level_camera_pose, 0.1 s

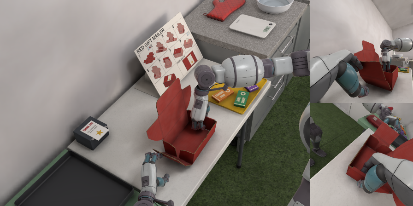R 123 1305 1196, 13 97 22, -50 25 -83, 4, tips 22 45 152, 29 69 152, 6 69 152. L -72 1254 918, 38 57 73, 34 65 -68, 66, tips 22 -15 153, 30 -101 154, 6 -101 154. Base. Camera 1338, -6 69 72, 100 8 0
R531826549513597522450525417004t500500500i500500500m500500500 L482814480538557573534565432066t500500500i500500500m500500500 B500500500

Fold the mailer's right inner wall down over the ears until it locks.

R530827549513597522450525417000t503529488i500485493m500490495 L483812482537557574528569433066
